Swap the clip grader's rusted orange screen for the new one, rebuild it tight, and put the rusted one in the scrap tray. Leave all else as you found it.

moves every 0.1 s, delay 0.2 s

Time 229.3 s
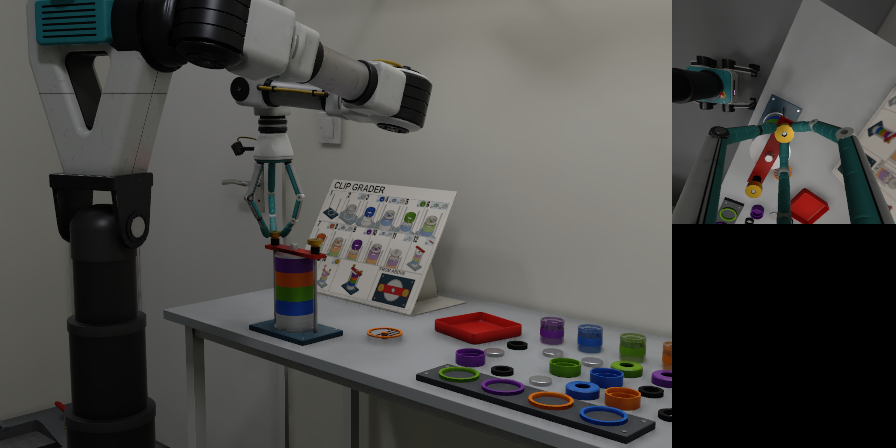C508 R465571702500600500577500563025t500482699i517510699m484510700e523504631

R499498500500546499500
R498499499500525499500
hold
hold
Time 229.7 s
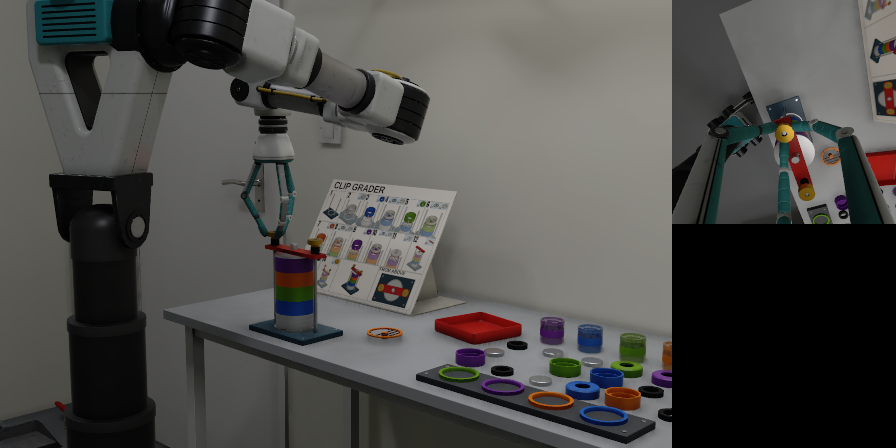C508 R465571702500600499599500484025t500482699i517509699m484509700e521509631

R499498500
Ri489494496m509493496
R499498500501499500500t500504499i494497498m505497498
R499499499501498500500t500501500i501500500m501500500
R499499499500486500500t500499500i501501500m499500500
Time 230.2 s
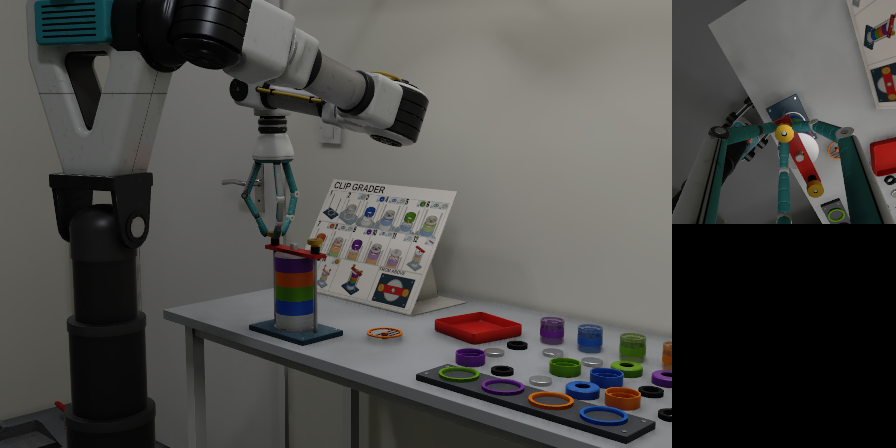C508 R465571702500600499597500477025t500482699i517509699m484509699e521509631

R499499499500466500500t500498500i502501500m499500500
R499499500500448500500t500498500m498501500e505487501
R499499500500437500500t500498500i502501500m498502500
R499499499500433500500t500495500i504502500m495503500
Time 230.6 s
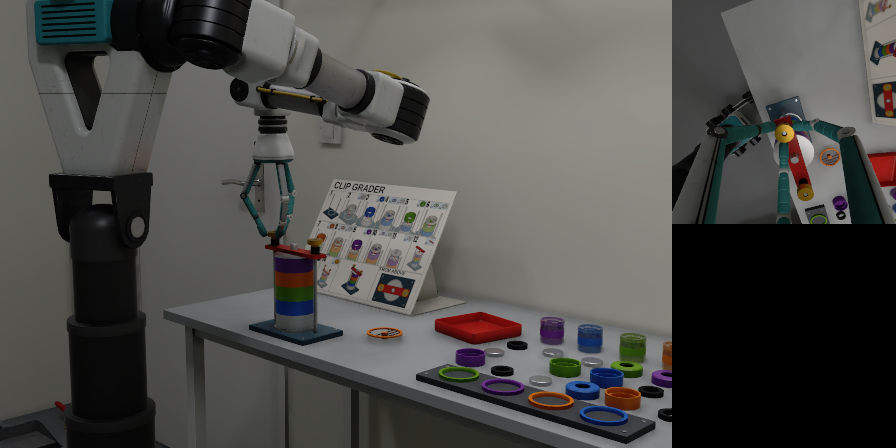C508 R465571702500600500600500500029t500479700i519511700m482510700e522508630

R499499499500432500500
R498499499500431500500
R498498500500431500500e503487502
R498499500500431500500
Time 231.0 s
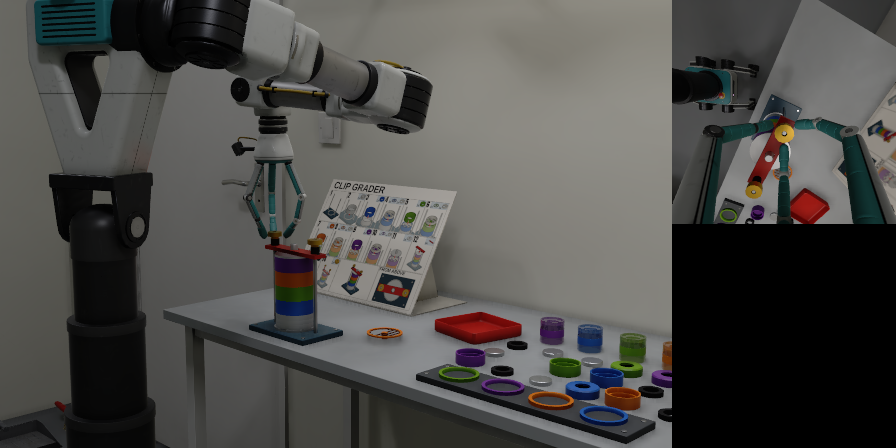C508 R465571702500600500571500570039t500474700i523513700m478513700e523504631

R498499500500431500500
R499499499500431500500
R499499499500431500500e503488501
R499499499500431499500
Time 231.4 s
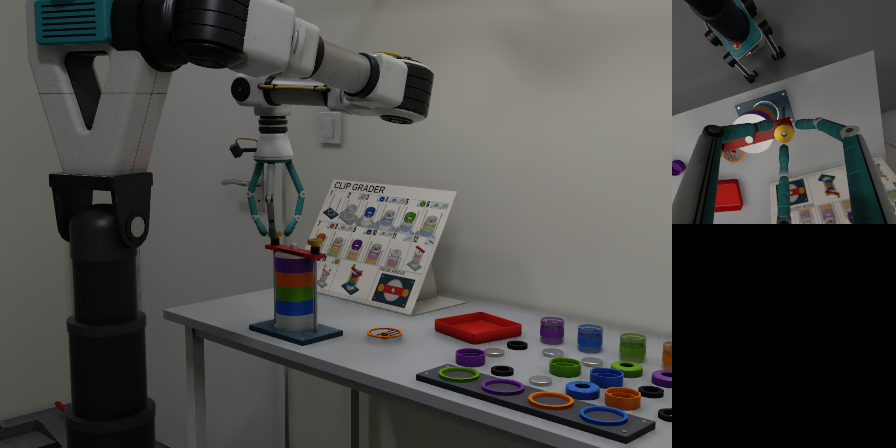C508 R465571702500600500497500600040t500474700i523513700m477513700e524500631

R499499500500431499500
R498499500500431500500
R498498500499431500500e502489501
R498499499500431500500
